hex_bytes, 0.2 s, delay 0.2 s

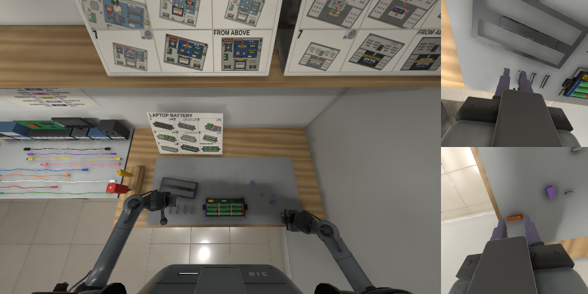R 350 891 -72, 0 100 0, 2 0 100, 39. L -272 872 11, 0 100 0, 100 0 1, 22. Base. Head 0 69. Camera 947, 0 93 36, 100 0 0

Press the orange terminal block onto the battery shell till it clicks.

7F77F983B800800800963800800800800800800C44800800800800800
